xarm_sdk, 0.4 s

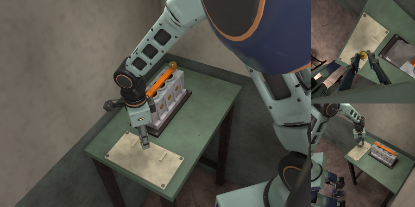R 398 286 900, 0 0 -100, 100 3 0, 29. Base. Camera -188 311 1643, 70 -9 -71, -23 -97 -10
arm.set_servo_cartesian([397.8, 286.4, 899.9, 179.8, 0.2, 91.7])
arm.set_gripper_position(177)
base.move(0.0, 0.0, 0.0)

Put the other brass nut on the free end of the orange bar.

arm.set_servo_cartesian([440.6, 276.5, 943.3, 179.8, 0.2, 136.2])
arm.set_gripper_position(95)
